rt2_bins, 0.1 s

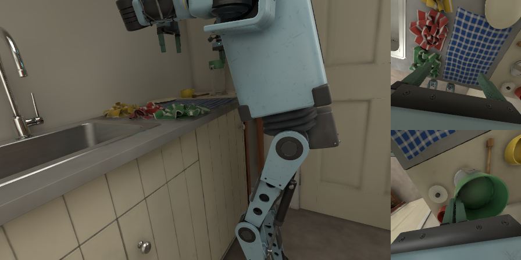R 358 -491 1118, -1 1 -100, 98 -21 -1, 3. L 429 -56 1184, 0 0 -100, 0 -100 0, 110. Base. Camera -163 771 1064, 51 -82 -26, -86 -50 -12

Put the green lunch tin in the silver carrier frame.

0 128 128 120 128 128 128 255 128 128 128 128 128 128 0 128 128 128
